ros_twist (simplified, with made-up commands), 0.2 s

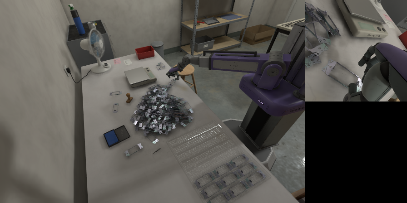R 518 -436 29, 2 3 -100, 73 -68 0, 22, tips 16 19 106, 16 77 105, 6 37 87, -9 31 78, -18 32 70. Base. Camera 891 629 819, -12 -73 -68, -97 24 -9

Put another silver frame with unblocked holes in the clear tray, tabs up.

twist: {linear: {x: 0.001, y: -0.001, z: -0.039}, angular: {x: 0.00, y: 0.00, z: 0.00}}
gripper: {position: 0.022}
thumb: {thumb_x: 0.000, thumb_y: 0.000, thumb_z: 0.000}
index: {index_x: 0.000, index_y: 0.000, index_z: 0.000}
middle: {middle_x: 0.000, middle_y: 0.000, middle_z: 0.000}
ring: {ring_x: 0.000, ring_y: 0.000, ring_z: 0.000}
little: {little_x: 0.000, little_y: 0.000, little_z: 0.000}
cmd_vel: {linear: {x: 0.000, y: 0.000}, angular: {z: 0.00}}
